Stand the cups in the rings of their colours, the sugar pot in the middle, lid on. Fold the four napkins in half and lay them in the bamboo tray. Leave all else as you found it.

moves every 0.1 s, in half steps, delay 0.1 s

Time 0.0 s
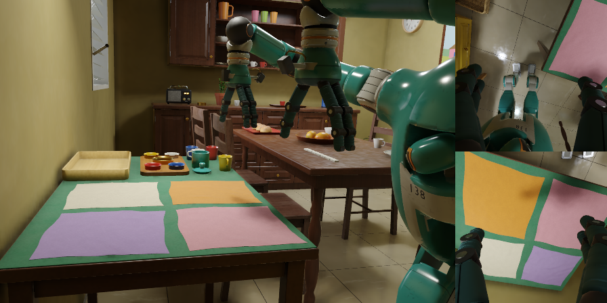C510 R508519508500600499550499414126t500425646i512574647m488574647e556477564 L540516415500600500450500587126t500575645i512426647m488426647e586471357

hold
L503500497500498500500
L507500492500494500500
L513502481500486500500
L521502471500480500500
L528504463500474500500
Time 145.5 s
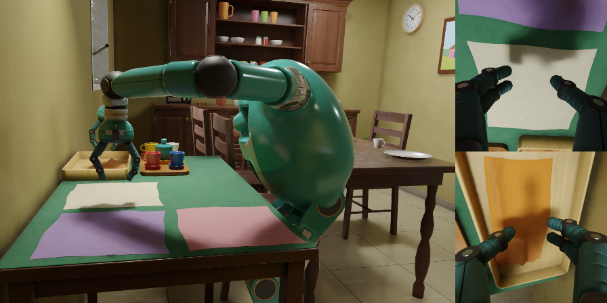C510 R393554584480598496405480477043t500469646i512529647m488529646e443500651 L429557496500600500403500476052t500535646i512466647m488466647e495492460

R532500444503500492500
R532500445501500492500e498494453
R532500444501500492500
R532500445503500492500
R532500444502500494500
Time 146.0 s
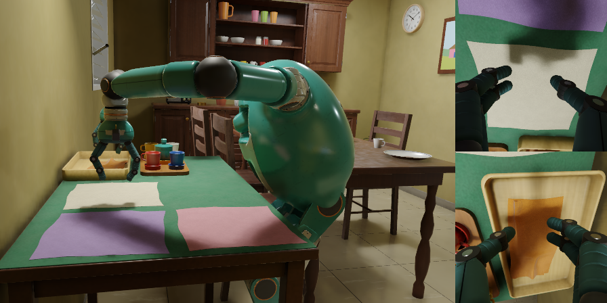C510 R402554568487599497404487476043t500469646i512529647m488529646e442500638 L429557496500600500403500476052t500535646i512466647m488466647e495493460

R530500445502500494500
R532500445501500492500
R532502445501500492500
R531502443503500492500
R529506442502500494500
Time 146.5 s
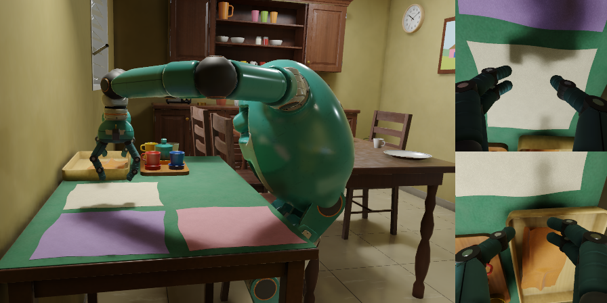C510 R411554553494600499403494476043t500469646i512529647m488529646e445500623 L429557496500600500403500476052t500535646i512466647m488466647e495492460

R524510445500500494500
R517514451500500494500
R513514458501500496500
R509512467501500498500
R505508480501500498500
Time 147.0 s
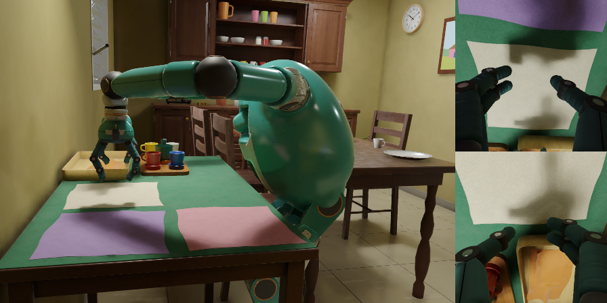C510 R416557540499600500403499476043t500469646i512529647m488529646e451501607 L429557496500600500403500476052t500535646i512466647m488466647e495493460

R501504492
hold
hold
R500502500 L500504500t500496500i500504500m500504500
R500506500 L500508500t500494499i500505499m500505499
R500514500 L500514500t500497500i500503500m500503500
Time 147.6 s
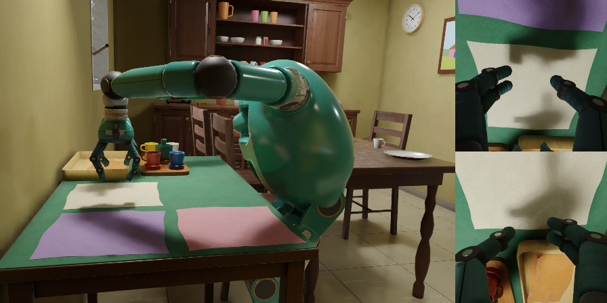C510 R416558538500600501403500476043t500469646i512529647m488529646e453501603 L429557496500600500403500476052t500535646i512466647m488466647e495493460

R500520500 L498518499t500493499i500506499m500506499
R500524500 L498522499t500500501i500501500m500501500
R498526499 L500526500t500501500
R497526501 L500528500
R499526502e501508504 L498528499
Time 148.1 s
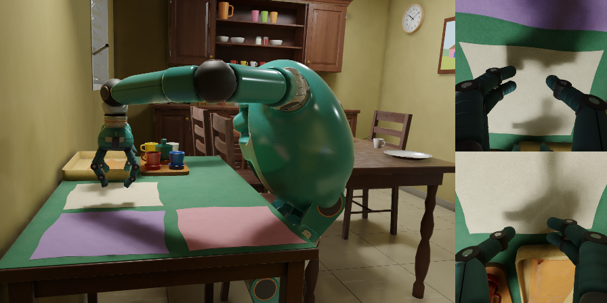C510 R416563538500600501403500476043t500469646i512529647m488529646e453504602 L429563496500600500403500476041t500530646i512472646m488472646e495495460

R500528500e502508501 L498528499m500499500
R498526499 L498528499i500499500
R498524499498498499500 L498524499
R500520500 L498520499
R500514500 L500514500
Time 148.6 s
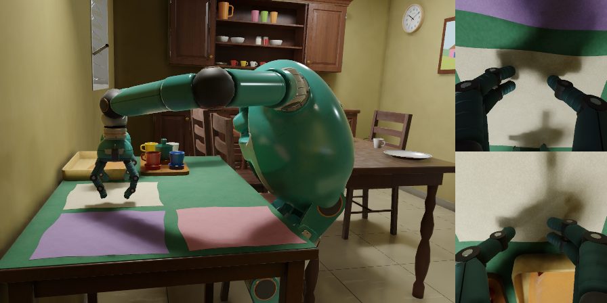C510 R416571538500600500403500476043t500469646i512529647m488529646e454507602 L429570495500600500403500476043t500531645i512471646m488471646e494498461

R500510500 L500510500
hold
hold
hold
L500502500
R500504500 L500504500
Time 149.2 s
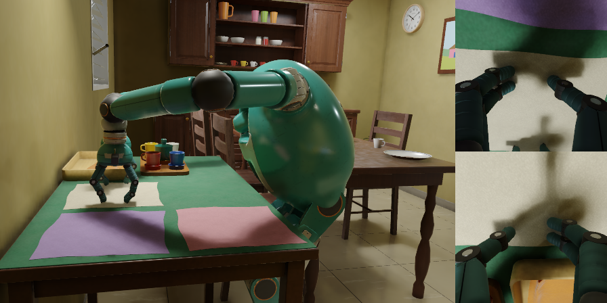C510 R416573538500600500403500476043t500469646i512529647m488529646e454508602 L429572495500600500403500476043t500531645i512470646m488471646e494500461

R500506500 L500506500
R500506500 L500506500
R500506500 L500506500
R500506500
R498506499 L500506500i500500501
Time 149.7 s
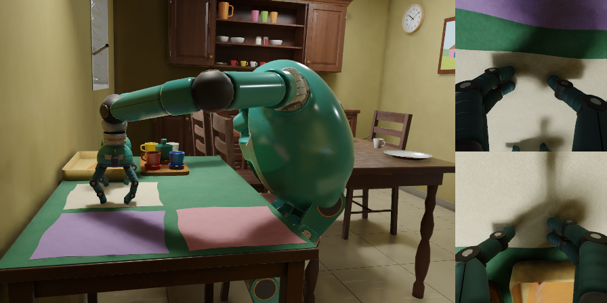C510 R416574538500600500403500476043t500469646i512529646m488529646e454509602 L429573495500600500403500476043t500531645i512471646m488471646e494500461

hold
R500506500 Li500499501m500499501
Ri500501501
hold
Rm500501501
Ri500502501
Rm500501500
hold
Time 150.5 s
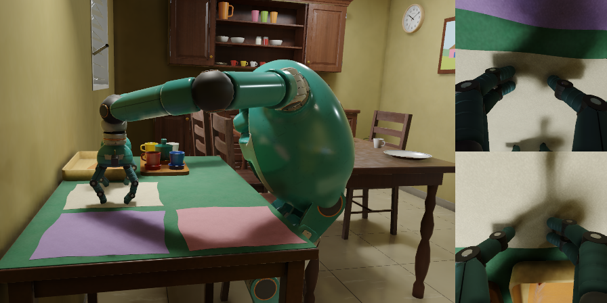C510 R416574538500600499403500476043t500469646i512529647m488529647e454509602 L429573495500600500403500476043t500531645i512471646m488471646e493500461

Rt500505500i500495500m500495500 Lt500495500i500504500m500504500
Rm500495500 Li500505500
Rt500505500m500495500 Lm500504500
R500504500t500505500i500495500m500495500 Lt500495500i500505500m500504500
Rt500505500i500495500m500495500 L498504499m500504500
R500506500t500505500i500495500m500495500 Lt500495500i500505500m500504500
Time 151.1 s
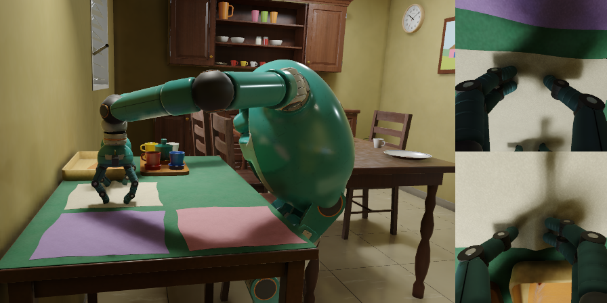C510 R416574538500600499403500476032t500475646i512526647m488523647e454509602 L429573496501600500403501476034t500525645i512473646m488473646e493500461

Rt500505500i500495500m500495500 Lt500495500i500505500m500504500
Rt500505500i500495500m500495500 Lt500495500i500505500m500504500
Rt500506500i500495500m500495500 L498506499t500495500i500505500m500504500
Rt500506500i500495500m500495500 Lt500495500i500505500m500504500
Rt500506500i500495500m500495500 Lt500495500i500505500m500504500
